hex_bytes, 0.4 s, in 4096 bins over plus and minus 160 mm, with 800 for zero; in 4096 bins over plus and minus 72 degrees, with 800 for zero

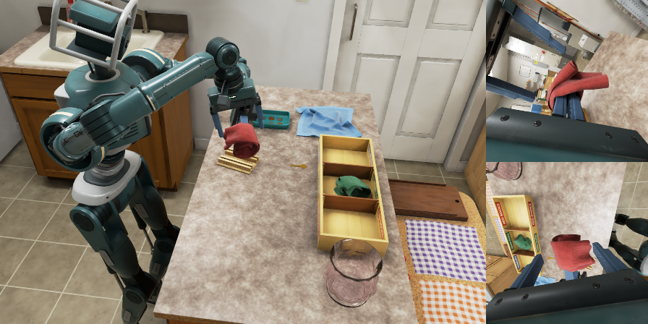R 1 606 908, 21 98 2, -97 21 -9, 95. L 11 654 936, 8 24 -97, -19 96 22, 4. Base. Camera 900, 1 62 78, 100 -1 0

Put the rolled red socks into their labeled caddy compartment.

81582697880080080023A80B8047FC80180659DFEF800800800
